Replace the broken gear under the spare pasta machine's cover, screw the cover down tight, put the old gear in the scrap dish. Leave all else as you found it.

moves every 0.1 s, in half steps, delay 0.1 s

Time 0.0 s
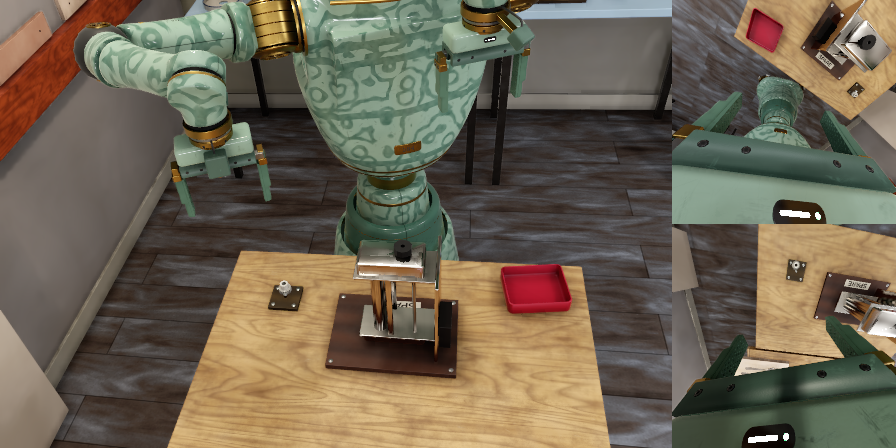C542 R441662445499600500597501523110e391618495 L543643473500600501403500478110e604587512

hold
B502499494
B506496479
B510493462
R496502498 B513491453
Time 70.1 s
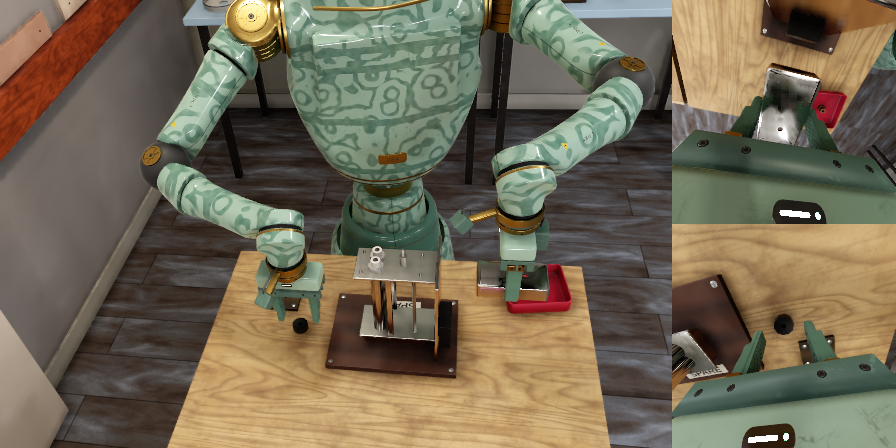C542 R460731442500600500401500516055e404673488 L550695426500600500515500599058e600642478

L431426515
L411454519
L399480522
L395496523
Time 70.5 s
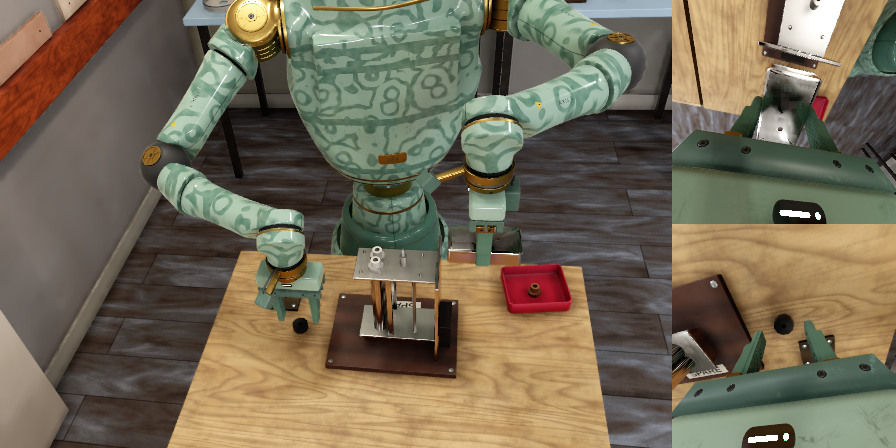C542 R460731442500600500401500516055e404673488 L536679429500600500515500599058e591631474

L393498524
L396500525
L408502521
L435516515
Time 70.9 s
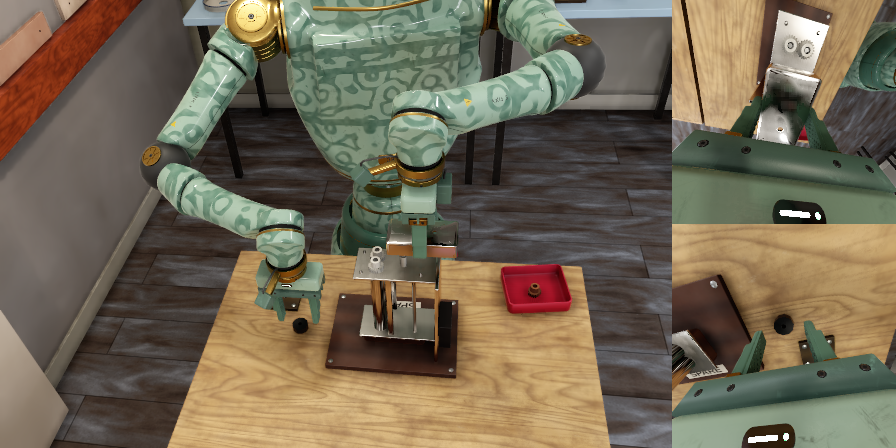C542 R460731442500600500401500516055e404673488 L513679434500600501515499599058e575629471

L465532509
L486536505
L498528501
L501516502
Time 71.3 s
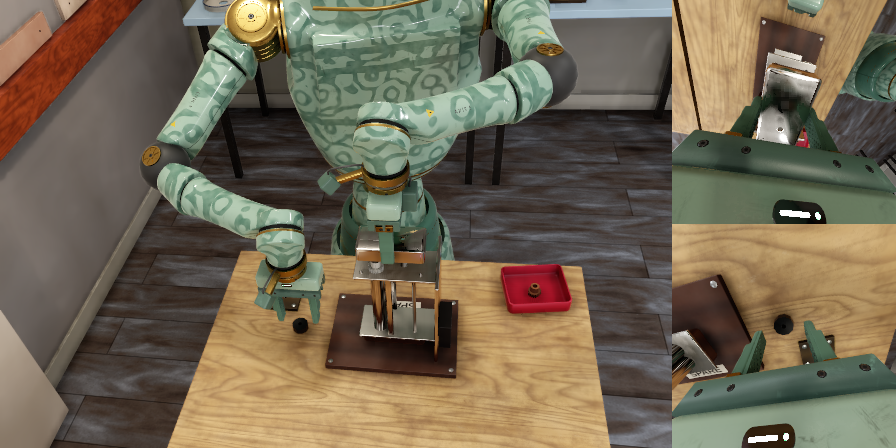C542 R460731442500600500401500516055e404673488 L504684436500600500515500599058e567632471

hold
hold
L500498500
hold
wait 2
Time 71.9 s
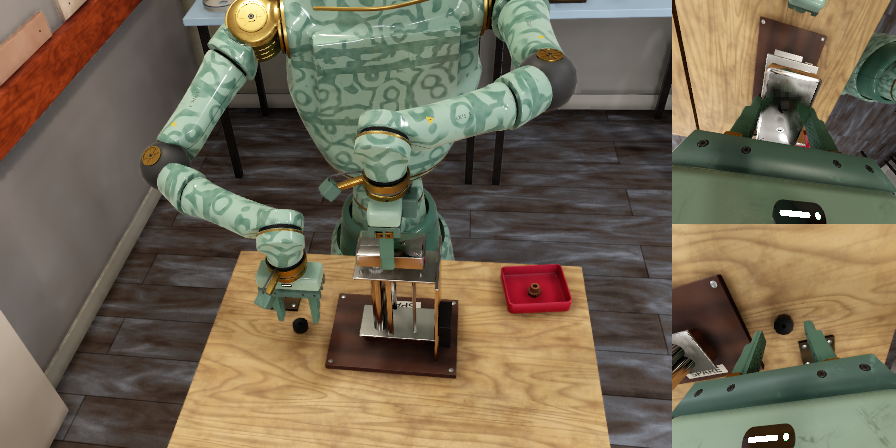C542 R460731442500600500401500516055e404673488 L504686436500600500515500599058e567634471

R500500500500494500484 L501500502
R500504500500482500500 L501504502
R499508498500474500500 L499508503
R499510498500474500500 L498508501
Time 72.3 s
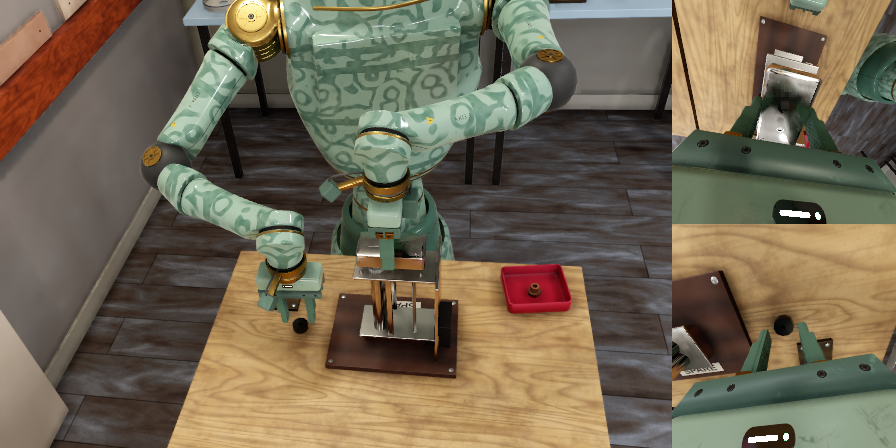C542 R459732441500600500400500507039e404673488 L504687436500600500515500599058e567634471

R500510500499474498500 L500508500
R501508502499472498500 L501508502
R500508500498478501500 L501506502
R500508500 L500506500
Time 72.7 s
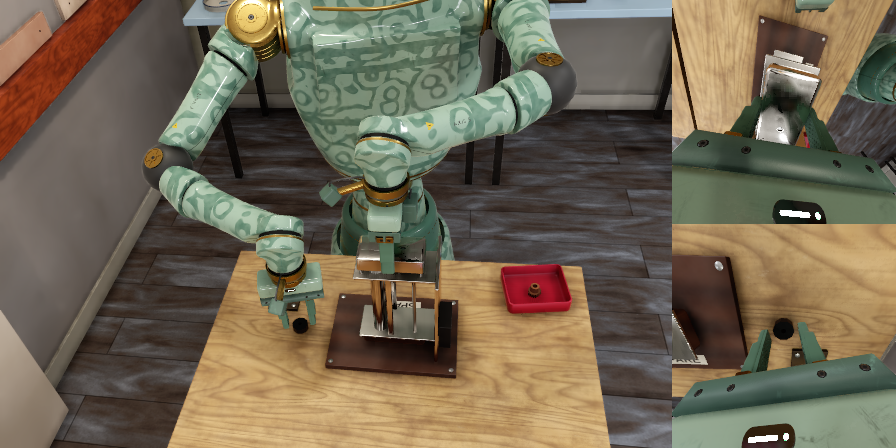C542 R459734441500600500401500487039e404674488 L504689436500600500515500599058e567635471

R501510502 L500508500
R501510502 L499508503
R500508500 L499508503
R500508500 L501508502
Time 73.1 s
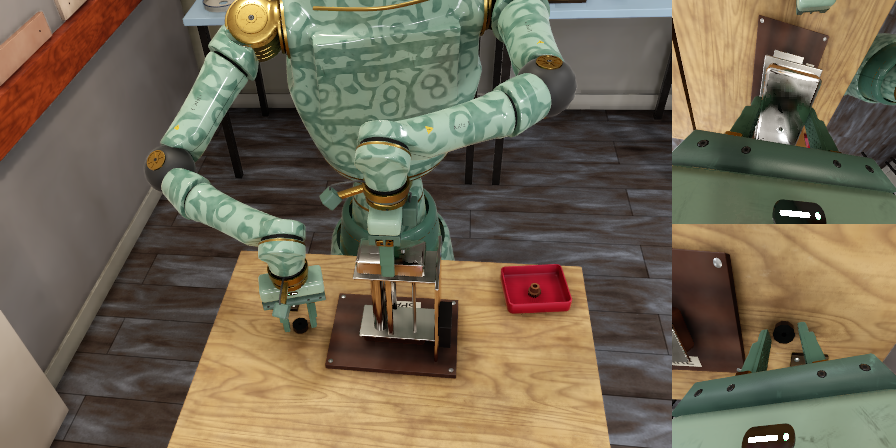C542 R459736441500600500401500485039e405676489 L503691436500600500515500599058e567636471

R499508503 L500506500
R499504503
hold
hold
R500498500500500500480
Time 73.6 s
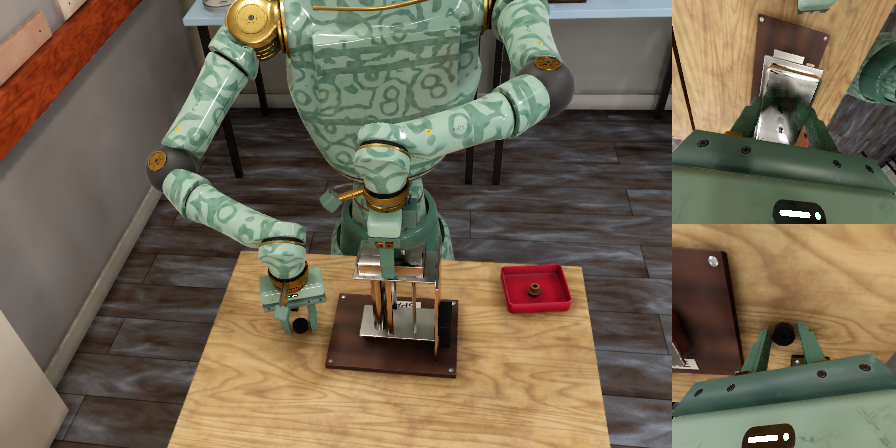C542 R459738441500600500401500485039e405676489 L504692436501600500515500599058e567637471

hold
hold
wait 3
L500498500500500500500
hold
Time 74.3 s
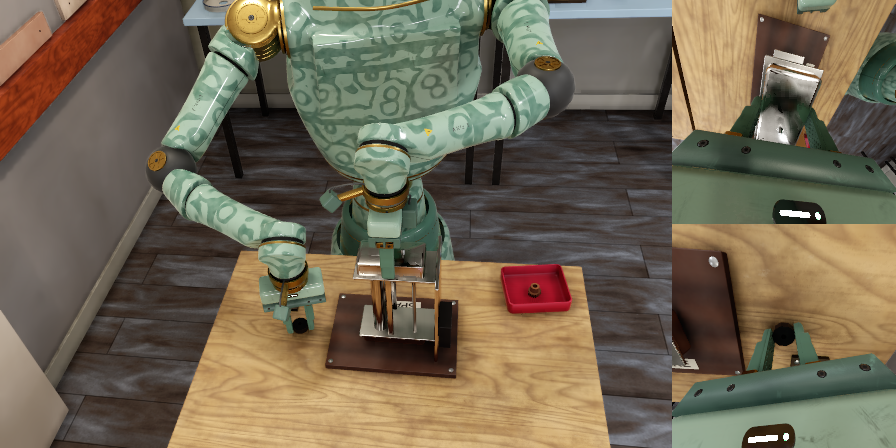C542 R459738441500600500401500485028e405676489 L504692436501600500515500599058e567637471

hold
hold
L501500502500500500514
hold
hold
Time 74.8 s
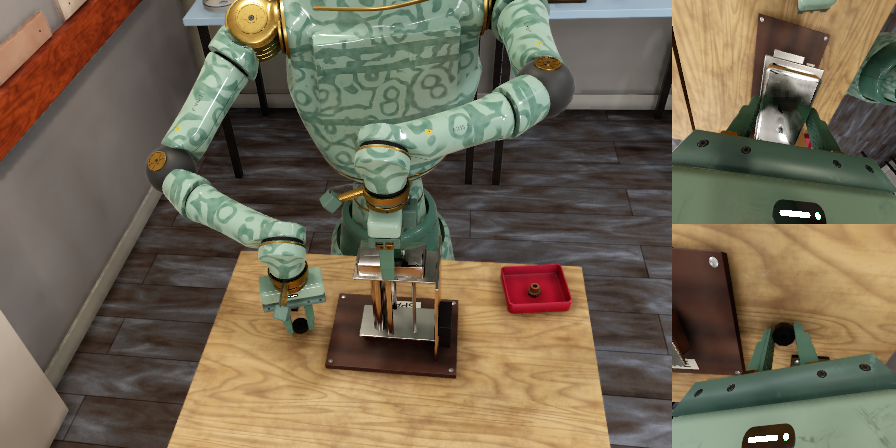C542 R459738441500600500401500485028e405676489 L504692436501600501515499599072e567637471

hold
R500492500 L498490501
R500472500 L499474503498502501500
R500446500500498500500 L502452503
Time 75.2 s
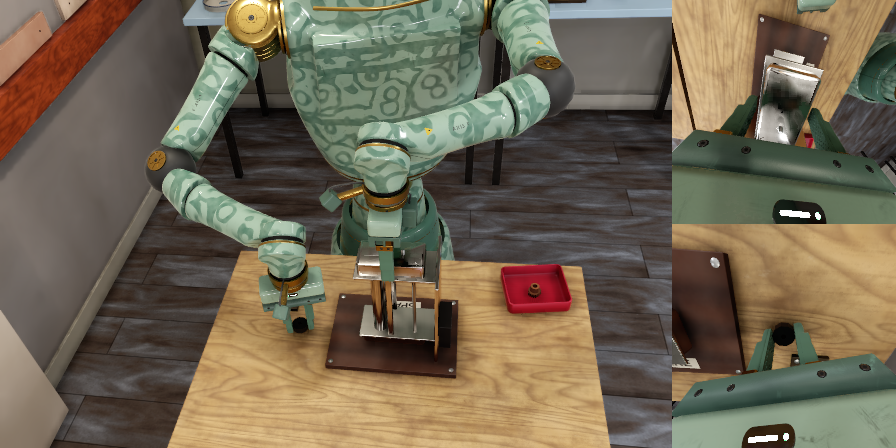C542 R459736441500600500401500485028e405676489 L504690436501600500515500599072e566636471

R503418501500494500500 L510428500
R506402501502486499500 L528426495
R507398500502476499500 L564452491
R509398499501470502500 L592480486
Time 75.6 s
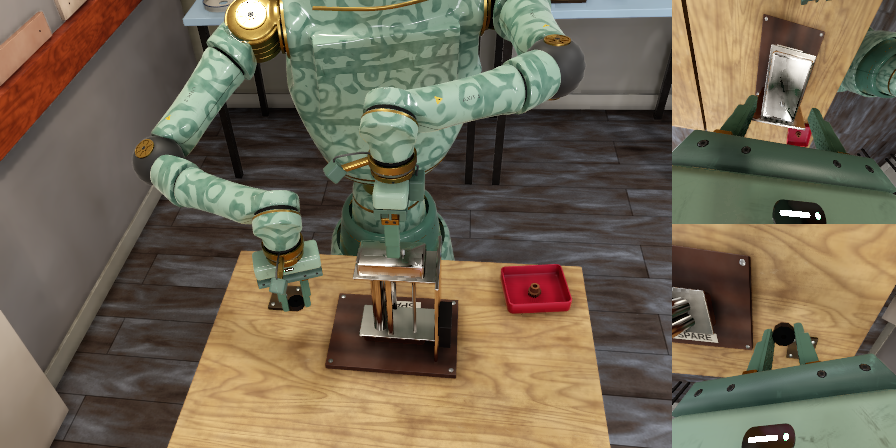C542 R460719441501600499402500478028e402668486 L508677435500600500516500599072e569628471

R512400499501466502500 L607494483
R510404500503464501500 L605496484
R510406500502464499500 L603496484
R513408498500462500500 L604496483
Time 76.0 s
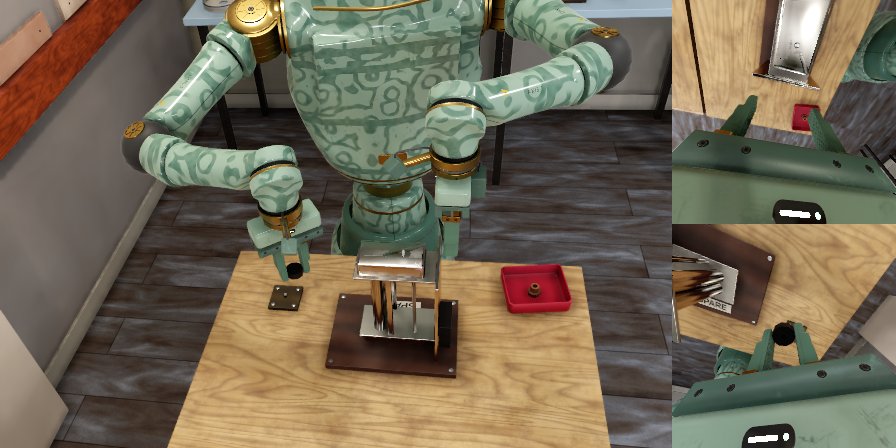C542 R462698441500600500411500454028e402657480 L530675431500600500516500599072e587628473

R523418499500462500500 L604496483
R537432497500464500500 L598496484
R549446494500464500500 L588496487
R563462493500464500500 L569496492
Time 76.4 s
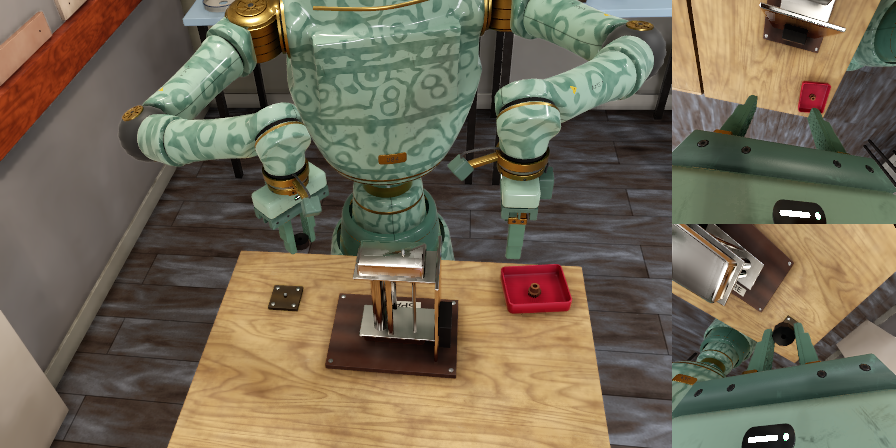C542 R468681440500600500427500431028e406647475 L552675427500600500516500599072e601629478

R576478492500464500500 L549498494
R589490488500464500500 L528498495
R596498488499464498500 L512498499
R594504489499466498500e591520477 L503498501
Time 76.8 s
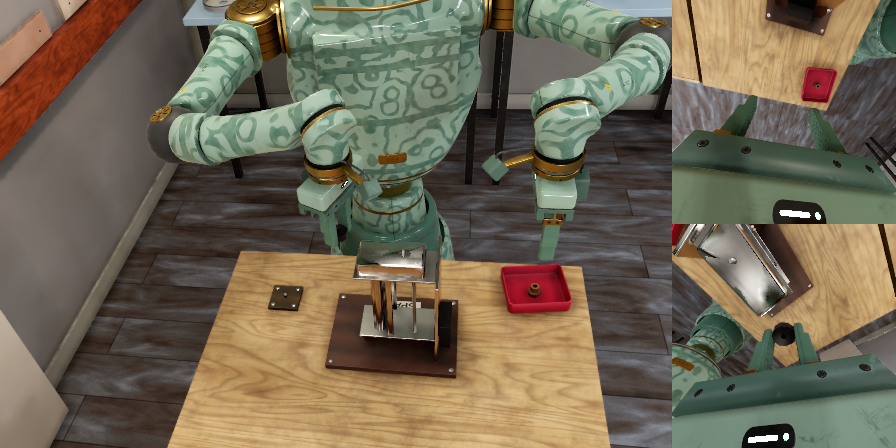C542 R485677438499600501449500414028e421643467 L561674426500600500516500599072e607630481

R585504491499470498500
R569504492499476498500
R547502495499484498500
R529502497499490498500
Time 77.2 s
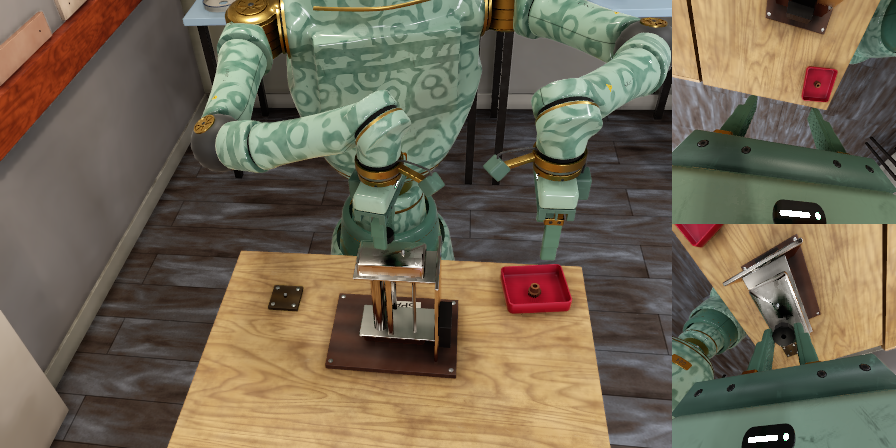C542 R502678435499600501468500405028e439646463 L561674426500600500516500599072e607630481

hold
R503500501
hold
hold
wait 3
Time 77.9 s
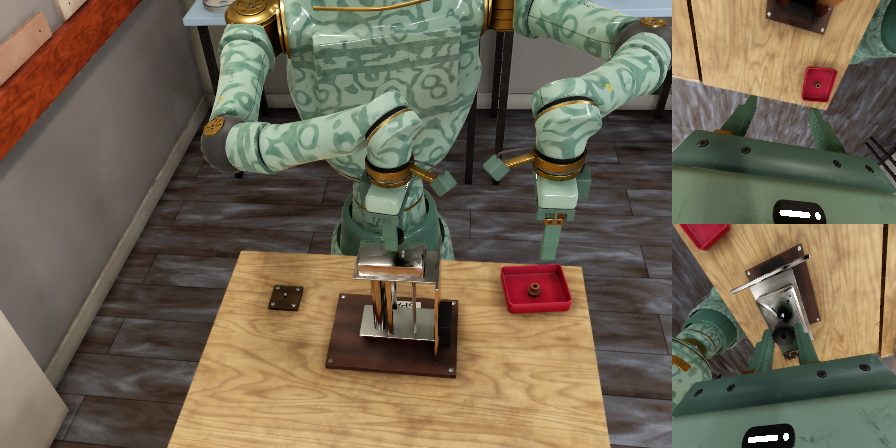C542 R505678435500600500471500404028e442647463 L561674426500600500516500599072e607630481

R501500502
R504502499
R507504500
R509504499
R508506497
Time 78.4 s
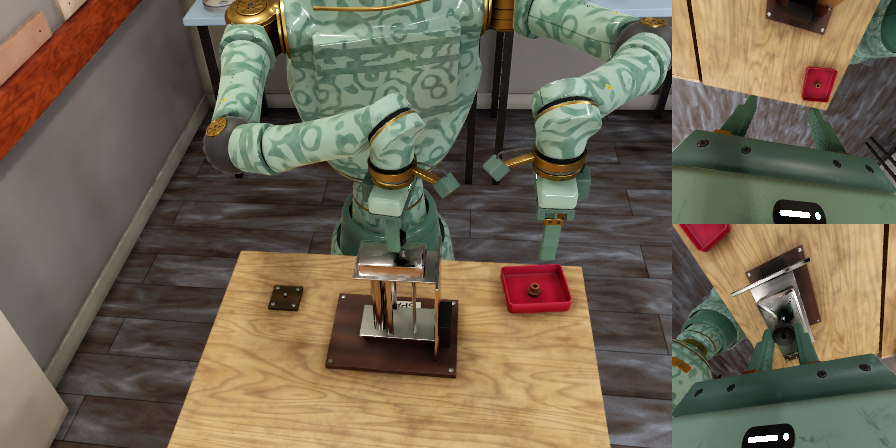C542 R506679435500600500471500404028e443647463 L561674426500600500516500599072e607630481

R509506499
R507506500
R504506499
R503508501
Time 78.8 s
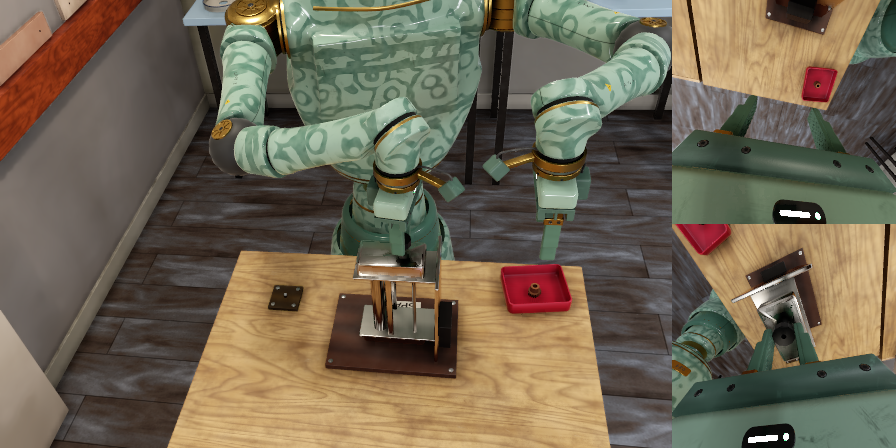C542 R508680434500600500471500404028e445648463 L561674426500600500516500599072e607630481

R501510502
R498510501
R498508501
R500506500
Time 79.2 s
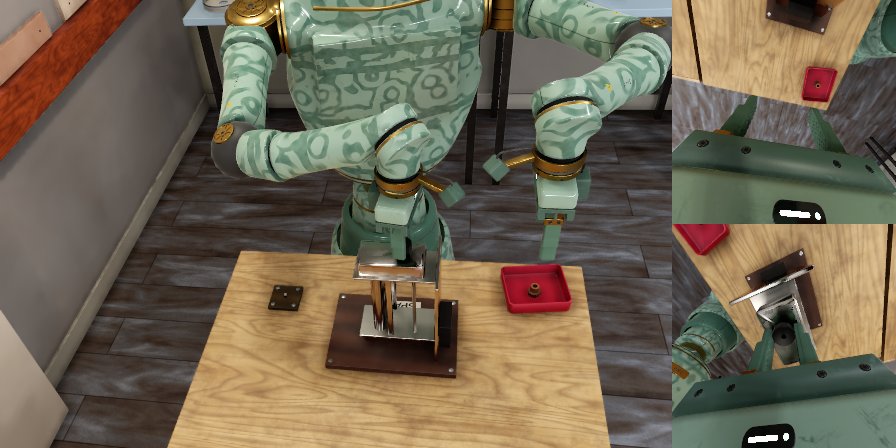C542 R508683434500600500471500404028e446650464 L561674426500600500516500599072e607630481

R501504502
hold
hold
R500502500500514500500
R500502500500534500500
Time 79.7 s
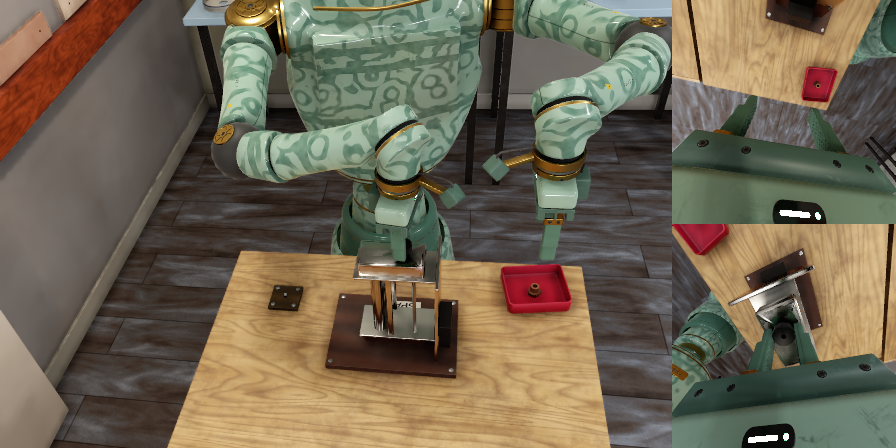C542 R508683434500600500471500404028e446651464 L561674426500600500516500599072e607630481

R500502500500566500500
R500502500501596502500
R500502500501610502500
R500502500501610502500
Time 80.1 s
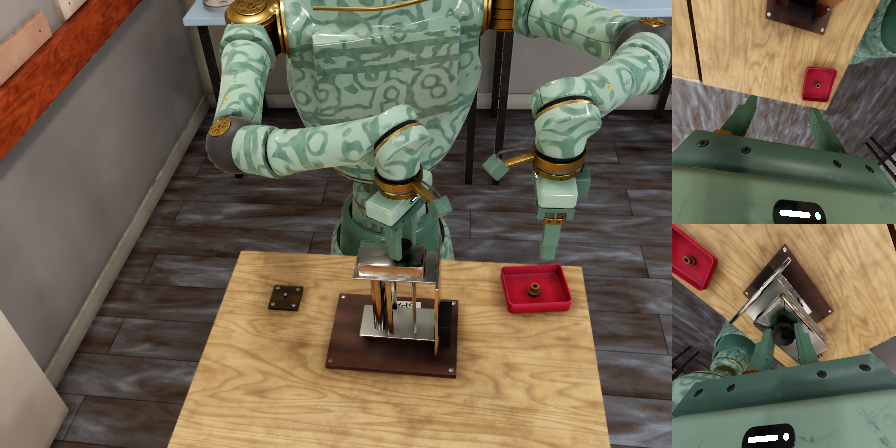C542 R508683434500600500431500428028e444647463 L561674426500600500516500599072e607630481

R499502498501612502500
R499502498503612501500
R499502498503612501500
R499502498503610501500
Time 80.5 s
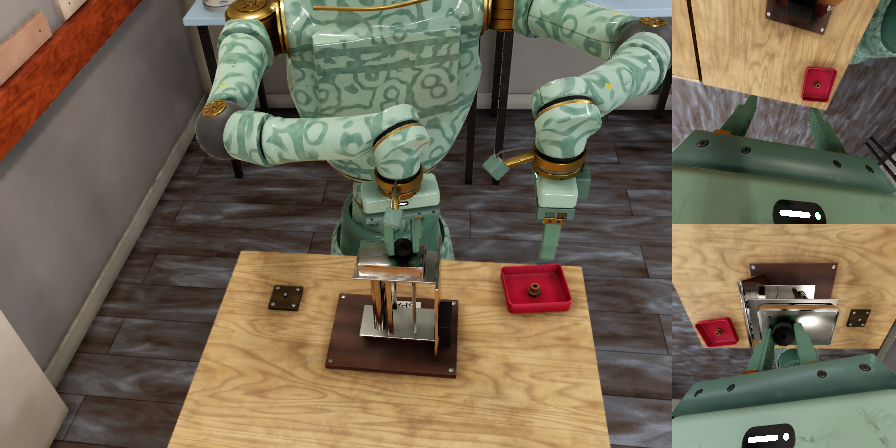C542 R508683434500600499400500503028e442639462 L561674426500600500516500599072e607630481

R499502498503610501500
R498502497503614501500
R498502497503614501500
R496502498503612501500
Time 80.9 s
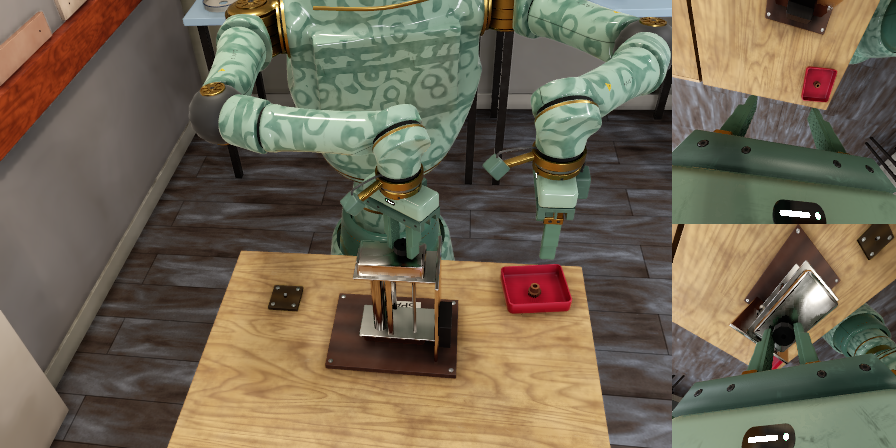C542 R508683434500600499435501576028e441631462 L561674426500600500516500599072e607630481

R496502498504612499500
R496502498504612499500
R496502498504612499500
R497502499504614499500
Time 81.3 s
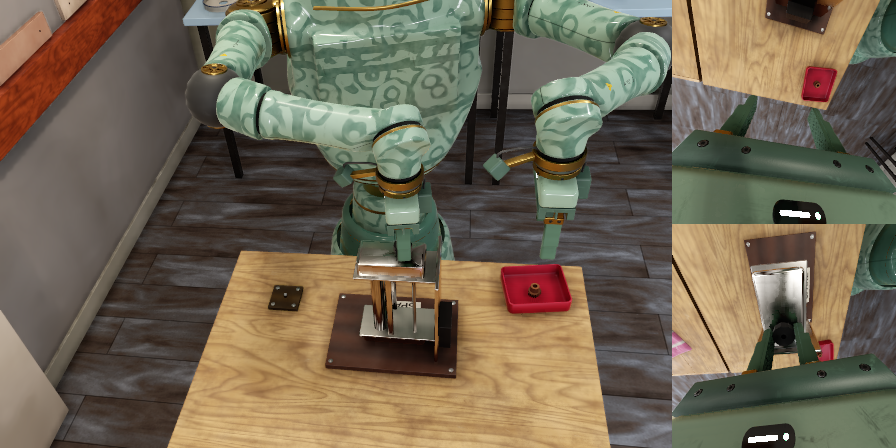C542 R508683434500600499511501599028e442624463 L561674426500600500516500599072e607630481

R497502499504612499500
R497502499503610498500
R497502499503610498500
R497502499505612497500e511462509
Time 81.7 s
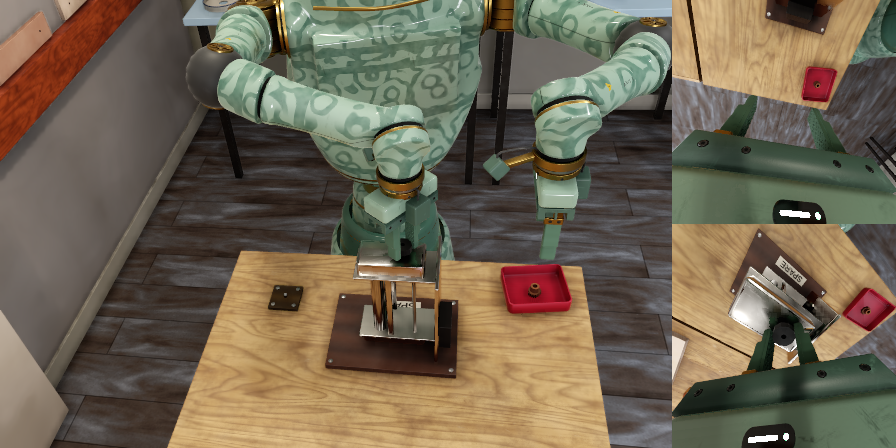C542 R508683434499600498581502558028e444616464 L561674426500600500516500599072e607630481

R497502499504612495500
R497502499502612496500
R499502498502612496500e503486505
R499502498502614496500e500498500
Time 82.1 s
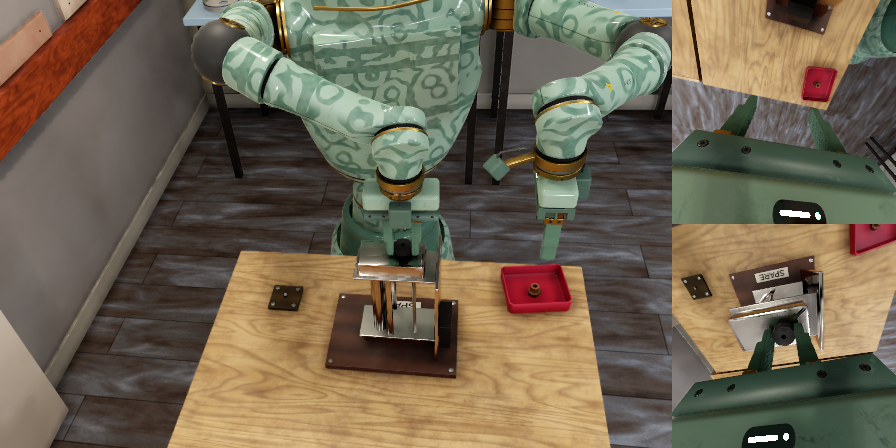C542 R508683434499600499598501479028e448608467 L561674426500600500516500599072e607630481

R499502498501612497500
R499502498501612497500
R499502498501610497500
R501502497499606498500
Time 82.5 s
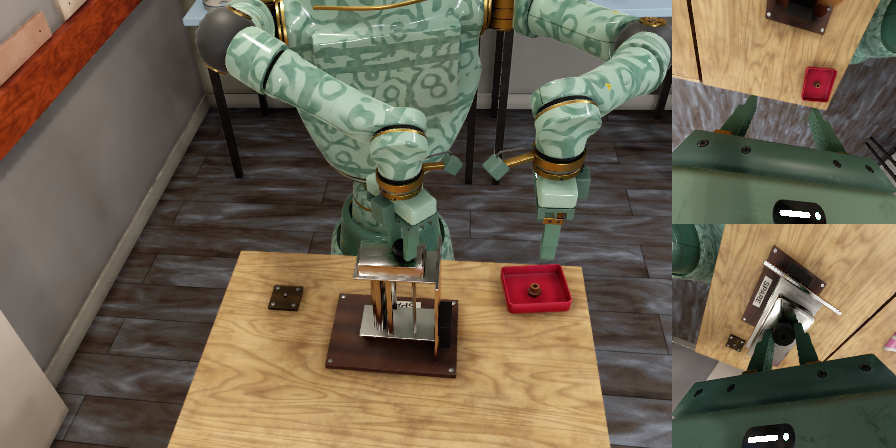C542 R508683434499600500549501413028e450604468 L561674426500600500516500599072e607630481

R501502497499580498500e527468518
R499502496499550498500e530464523
R499502496499526498500
hold
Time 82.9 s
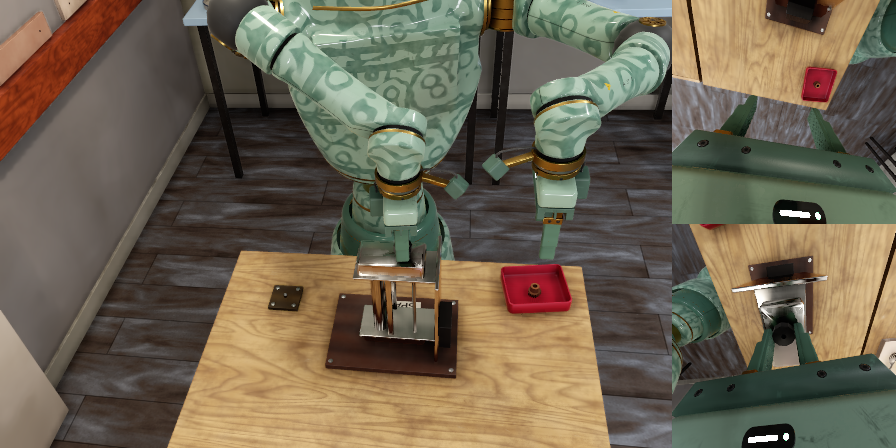C542 R508683435500600501492501400028e456597472 L561674426500600500516500599072e607630481

hold
R499500498500500500500
hold
hold
hold
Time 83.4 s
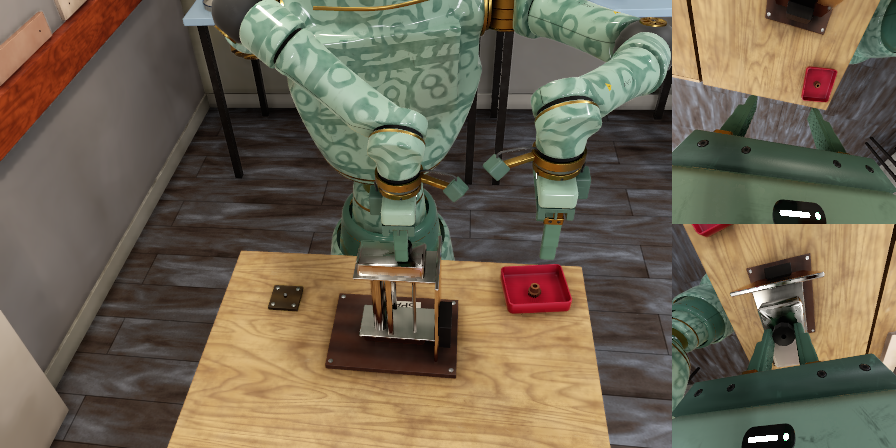C542 R508683435500600501488501401028e457596473 L561674426500600500516500599072e607630481

R500500500
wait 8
R499500498500498500510
R499502496499494498500
R499502496499482498500
R500500500500466500500e479520487
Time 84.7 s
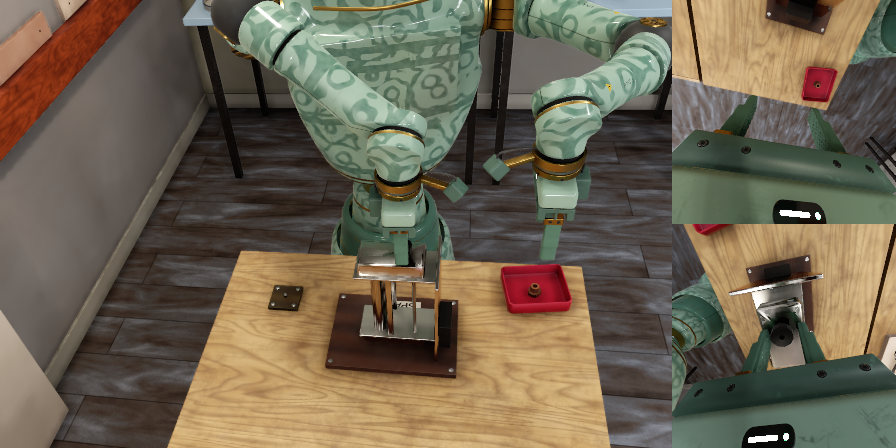C542 R508684434500600500492500400038e456597473 L561674426500600500516500599072e607630481

R499498503500436500500
R499500503500406500500e461542478
R501500502497394499500
R500500500497392499500
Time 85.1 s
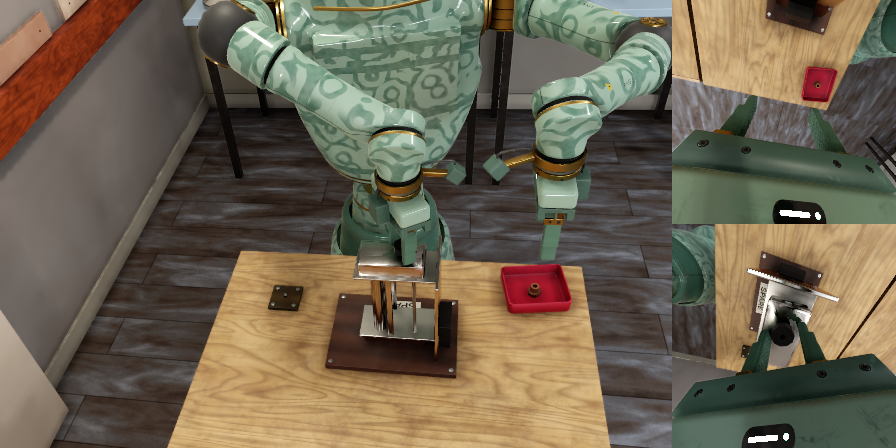C542 R508684434500600500545500411038e451603469 L561674426500600500516500599072e607630481

R501498502500390500500
R499498503500390500500
R499500503500390500500
R498500501498388501500
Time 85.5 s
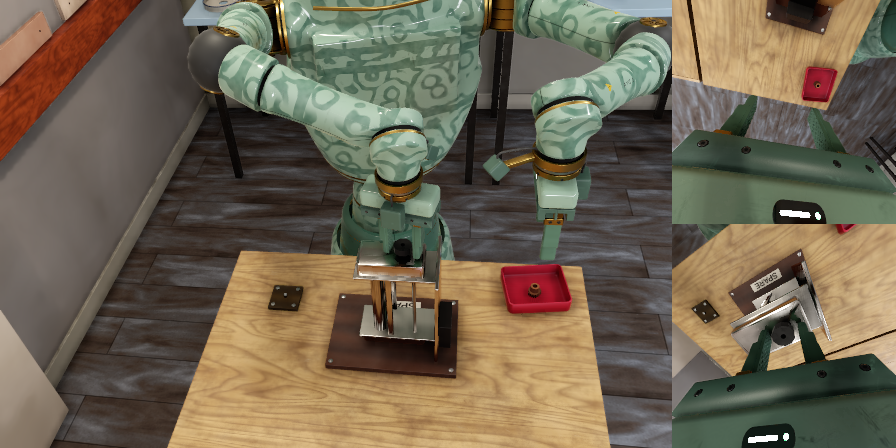C542 R508684434500600500596500473038e446611466 L561674426500600500516500599072e607630481

R501500502499390498500
R501500502499390498500
R499500503498392501500
R499500503498390501500
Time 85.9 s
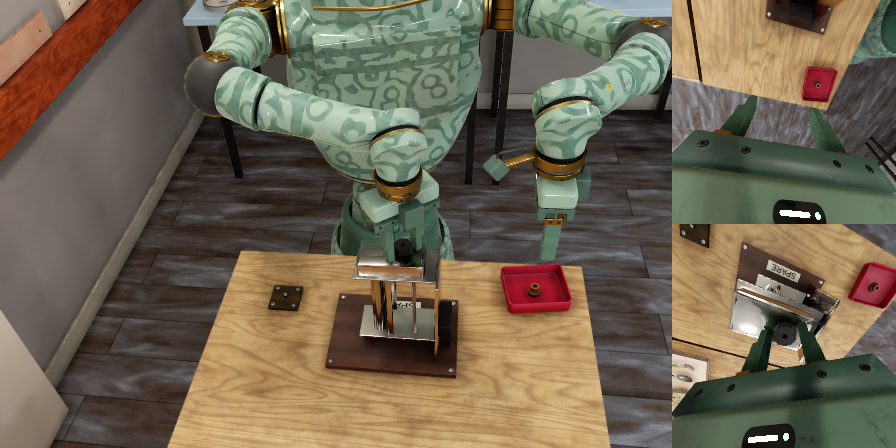C542 R508684434500600500585500553038e443620464 L561674426500600500516500599072e607630481

R501498502500390500500
R500498500500392500500
R498500501499392498500
R499500503499390498500
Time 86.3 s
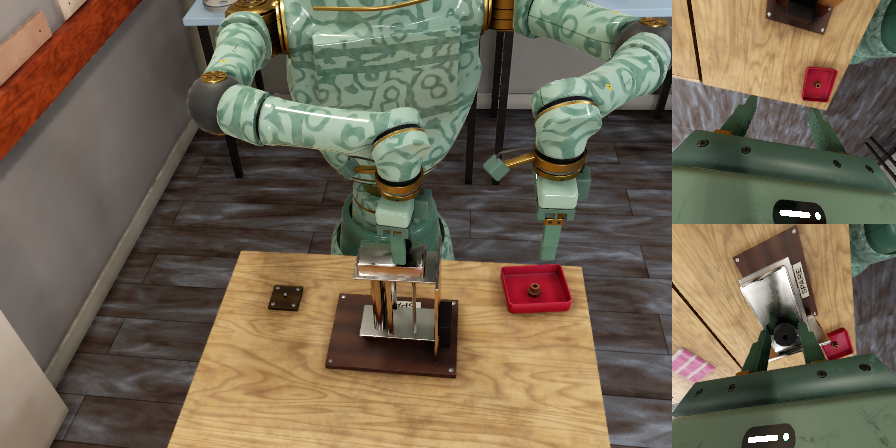C542 R508683434500600500519500598038e442627463 L561674426500600500516500599072e607630481

R499500503497390499500
R501498502497388499500
R501498502500390500500
R499500503500390500500
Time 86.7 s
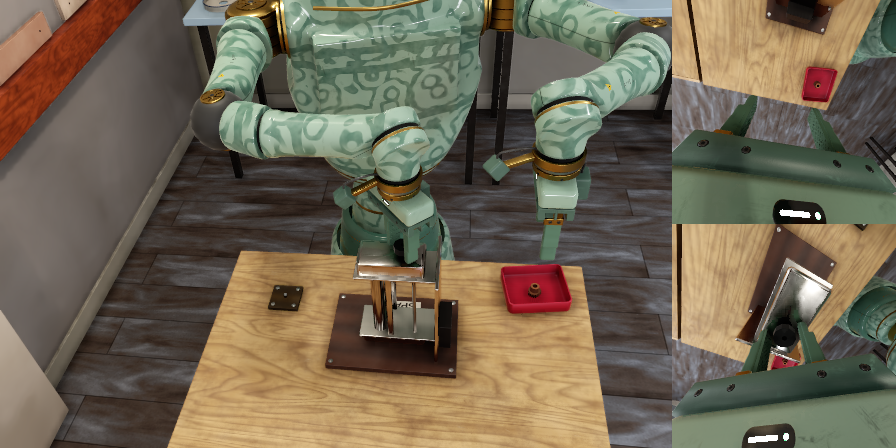C542 R508683434500600500440500580038e441635462 L561674426500600500516500599072e607630481

R499500503499390498500
R501500502499392498500
R500498500497390499500
R500498500497390499500
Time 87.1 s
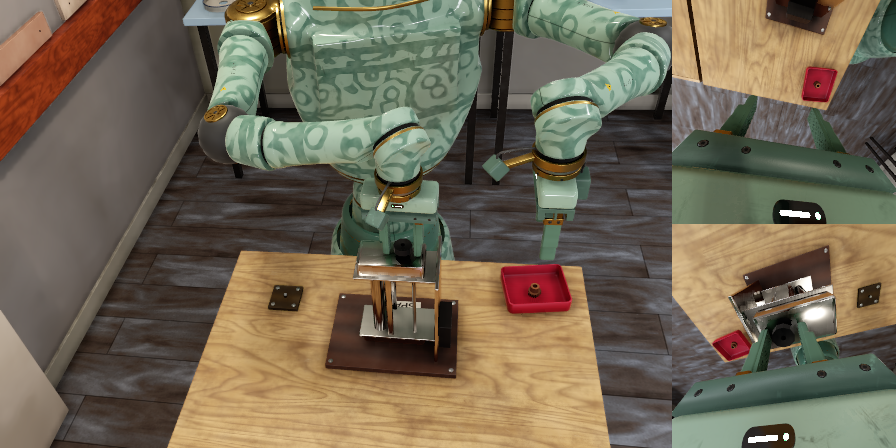C542 R508684434500600501401500510038e443642462 L561674426500600500516500599072e607630481

R499500503499390498500
R499500503499394498500
R499500503499422498500
R501498502500454500481
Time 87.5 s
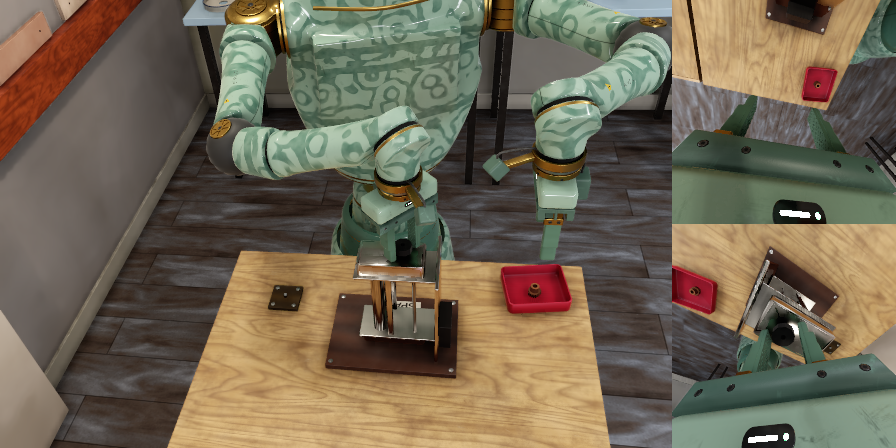C542 R508683434500600500423500436038e444648463 L561674426500600500516500599072e607630481

hold
R500498500500500500500
R498500501500516500500
R498500501498534501500
